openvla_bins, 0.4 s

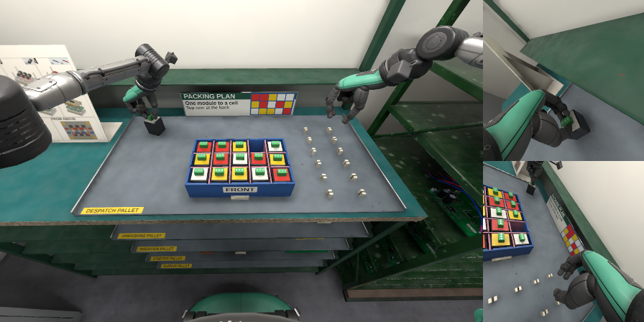R 274 -127 513, 0 67 75, -66 -56 50, 25, tips 15 26 125, 24 67 126, 6 66 126, -10 40 66, -21 40 59. L -322 -163 646, -1 66 75, 94 25 -21, 16, tips 15 -31 124, 24 -62 125, 6 -62 125, -10 -40 66, -21 -39 60. Base. Head -1 43. Camera 461, 0 -66 -75

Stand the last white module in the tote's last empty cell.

128 128 128 128 128 128 67 128 128 128 128 128 128 128 128 128 128 128 128 128 128 128 128 128 128 128 128 128 18 128 126 128 128 131 128 128 131 128 128 128 128 128 128 128 128 128 128 128 128
